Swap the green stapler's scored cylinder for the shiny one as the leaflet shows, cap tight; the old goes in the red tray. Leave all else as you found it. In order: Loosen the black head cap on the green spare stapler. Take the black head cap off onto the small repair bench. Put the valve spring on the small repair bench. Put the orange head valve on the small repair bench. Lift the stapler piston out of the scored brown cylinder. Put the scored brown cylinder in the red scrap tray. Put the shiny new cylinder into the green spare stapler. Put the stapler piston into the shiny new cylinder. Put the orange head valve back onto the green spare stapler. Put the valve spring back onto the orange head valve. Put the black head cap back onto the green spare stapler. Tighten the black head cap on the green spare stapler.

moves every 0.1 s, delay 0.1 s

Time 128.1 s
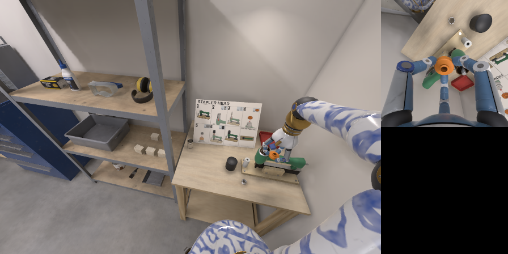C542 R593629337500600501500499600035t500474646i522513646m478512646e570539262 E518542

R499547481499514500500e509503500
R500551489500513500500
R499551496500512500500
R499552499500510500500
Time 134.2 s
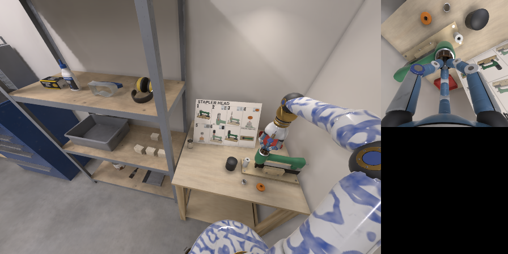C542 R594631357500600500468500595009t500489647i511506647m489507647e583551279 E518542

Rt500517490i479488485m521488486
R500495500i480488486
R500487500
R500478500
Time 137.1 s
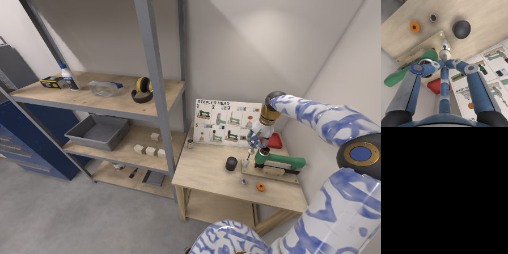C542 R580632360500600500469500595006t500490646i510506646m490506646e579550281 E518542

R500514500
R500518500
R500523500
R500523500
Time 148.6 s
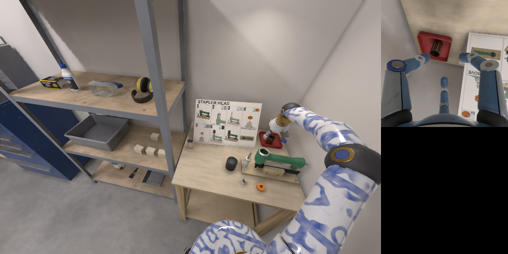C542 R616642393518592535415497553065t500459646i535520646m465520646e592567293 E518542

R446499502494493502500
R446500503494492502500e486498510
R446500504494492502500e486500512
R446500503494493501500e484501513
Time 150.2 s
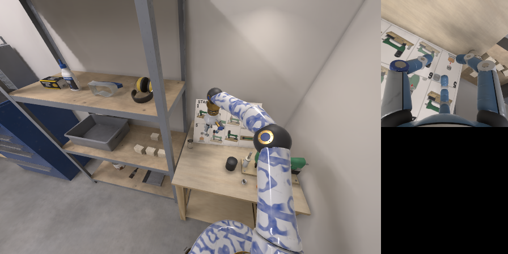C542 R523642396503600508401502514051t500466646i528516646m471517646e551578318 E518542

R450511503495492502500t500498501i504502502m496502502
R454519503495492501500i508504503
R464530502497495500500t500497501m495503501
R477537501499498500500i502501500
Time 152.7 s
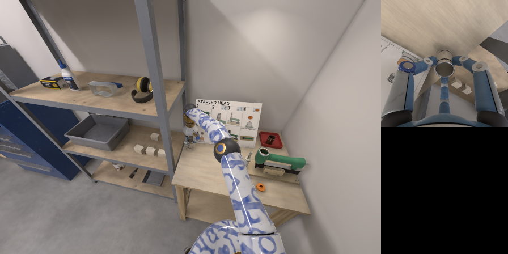C542 R498669399500600500400500502034t500475647i521513647m478513646e532600325 E518542

R500487500
R500474500500501500500i480487489
R502461499500505500500m519490491
R504453498500509500500
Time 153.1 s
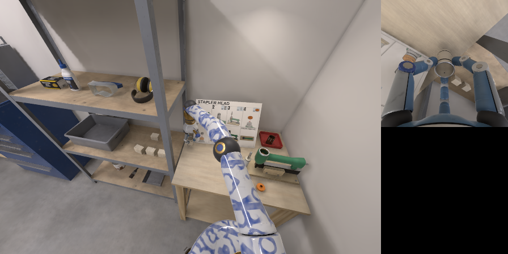C542 R498659399500600500400500505034t500476646i521513646m478512646e531597324 E518542

R508448496500512500500
R513447494500513500500
R520449491500515500500
R527453487499517500500e525470491
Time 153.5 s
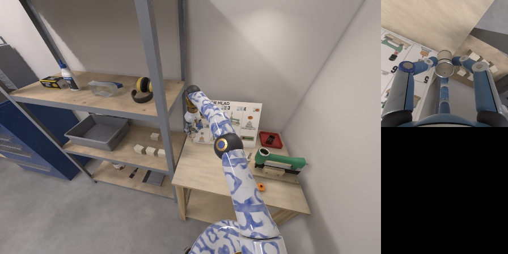C542 R504637397500600501403500524034t500476646i521513646m478513646e533586321 E518542

R535460484499519500500e536466488
R541467482499519500500e540465483
R546475479500520500500
R548482478500520500500
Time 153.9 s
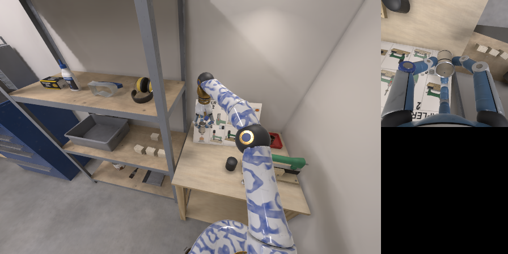C542 R518624390500600501412500547034t500476646i521513646m478513646e545575317 E518542

R550489477499520500500
R551494477499520501500
R551498477499520501500
R552499477499520500500
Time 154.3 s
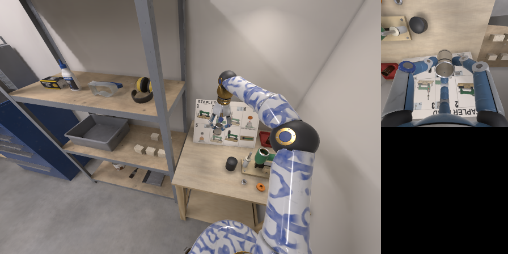C542 R542620380500600501433499574034t500476646i521513646m478513646e564559301 E518542

R551499477499518500500e524485473
R551499477499517500500e522487473
R551499477499516500500e518488474
R551499477500515500500e515490475
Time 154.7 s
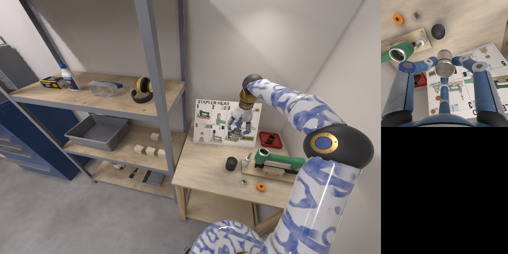C542 R564620370500600500454500589034t500476646i521513646m478513646e574553290 E518542

R551500477500513500500i481486489e513492477
R551500478499511500500e512494479
R548499479e512495483
R543501481499502499500e511497485
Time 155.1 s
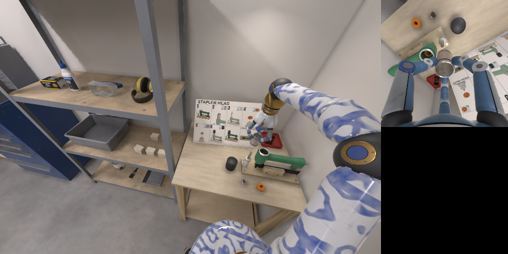C542 R585620361499600500468500595034t500476646i522512646m478513646e579550280 E518542

R529507487
R516512493
R506509497
hold
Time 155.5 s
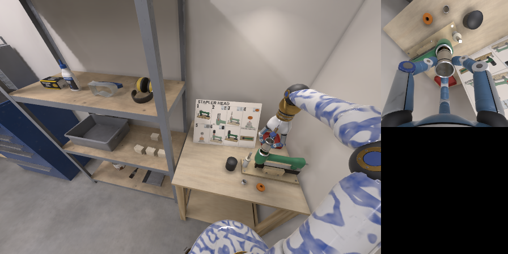C542 R594623357500600500468500595034t500476646i522512646m479513646e582550278 E518542

hold
hold
R500505500
R499510500i480487489m518489491
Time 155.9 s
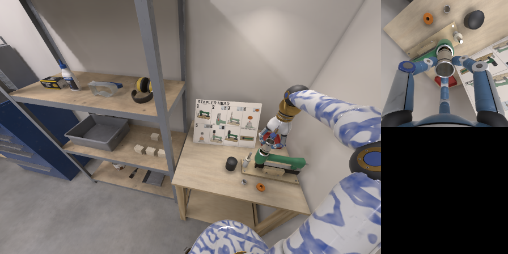C542 R594624357500600500468500595034t500476646i522512646m479513646e582550278 E518542

R499512500
R500511500
R500513500
R500516500
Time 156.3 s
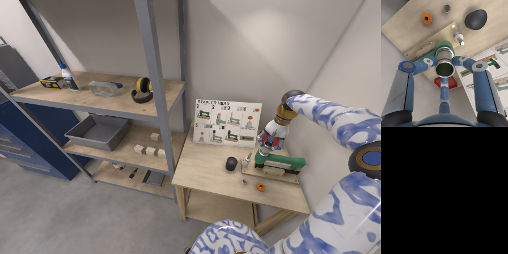C542 R593630357500600500468501595034t500476646i522512646m478512646e583551279 E518542

R500517500
R500517500
R500514500
R500509499
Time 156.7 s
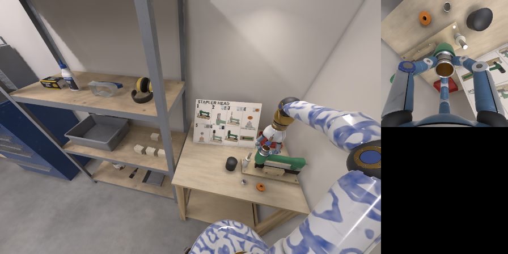C542 R593637357500600499468501595034t500476646i522512646m478512646e584552280 E518542

R500504499
R500502499
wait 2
Rt500508497i490493495m509494496
Rt500499500i499500500m501500500
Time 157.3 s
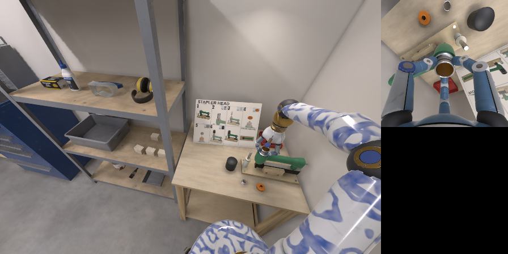C542 R593637357501600500468500595034t500476646i522513646m478512646e584552280 E518542

Ri501500500m499500500
R500502500t500499500i501501500m498501500
Rt500498500i502501500
Rt500498500i502501500m498501500
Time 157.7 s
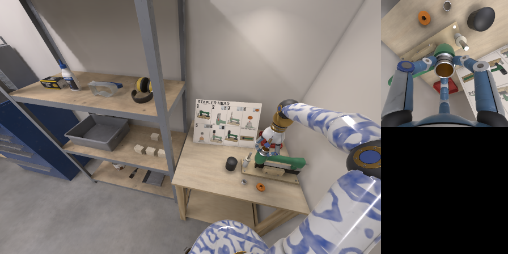C542 R593638357500600500468500595038t500473647i524514647m476513646e584552280 E518542

Rt500493500i507504500m494504501
Rt500493500m493504501
Rt500495500i504502500m496503501
hold
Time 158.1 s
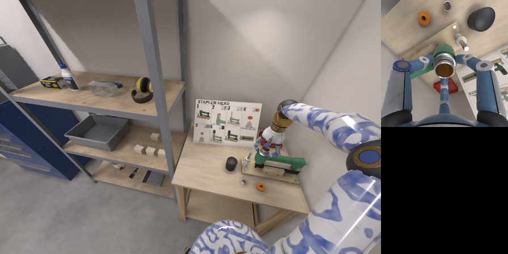C542 R593638357500600500468500595052t500466647i529517647m470517647e584552280 E518542

R500494500
R500483500
R498475500
R495474501
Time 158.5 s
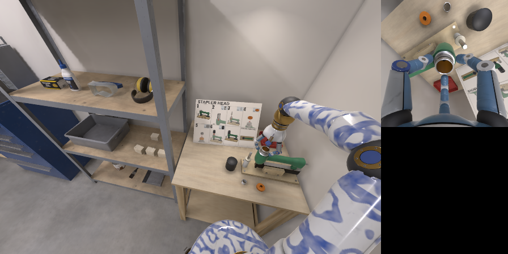C542 R593633357500600500468500595052t500466647i529517647m471517647e584552279 E518542

R486481503t500506500i495497500m505497500
R475490506t500511500i490494500m510494500e493498502
R470499506t500512500i489494500m511494500
R474507505t500502499i497498499m503498499
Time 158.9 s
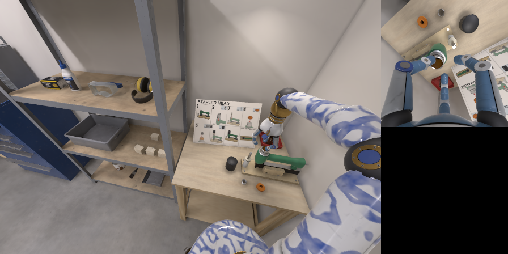C542 R584627359501600500468501595035t500475647i522513647m478513647e580549279 E518542

R482515504t500507497i490495496m510494496
R492527502t500503500i497498500m503498500
R498530501t500506499i493496498m508496498
R500526500t500509497i489493495m511493495
